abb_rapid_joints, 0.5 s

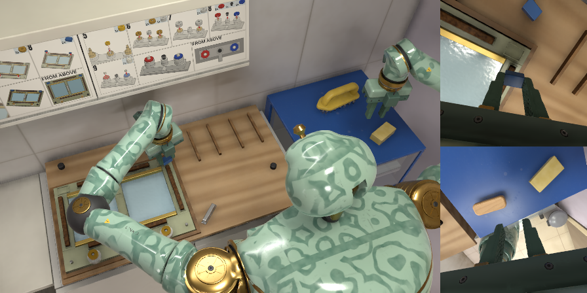R joints 130 76 -99 118 -122 131 11, 399 -366 1060, 0 0 -100, -25 -97 0, 28. L joints 95 46 -81 99 -131 110 31, 541 224 940, 9 -4 -99, 24 -97 7, 29. Torso joints 265. Base. Camera -158 325 1938, 55 -21 -81, -35 -94 1
T_ROB_R: MoveAbsJ [130.5,76.1,-99.0,118.4,-121.8,130.9,10.6], vmax, fine, tool0;
T_ROB_R: g_MoveTo 28.3;
T_ROB_L: MoveAbsJ [94.8,45.5,-81.1,98.7,-131.3,109.5,31.4], vmax, fine, tool0;
T_ROB_L: g_MoveTo 28.7;
Set_torso [264.9];
Set_base [0.0,0.0,0.0];

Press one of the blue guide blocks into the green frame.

T_ROB_L: MoveAbsJ [92.1,43.8,-82.3,89.9,-128.8,101.4,14.6], vmax, fine, tool0;
T_ROB_L: g_MoveTo 0.3;
Set_base [0.0,0.1,0.0];
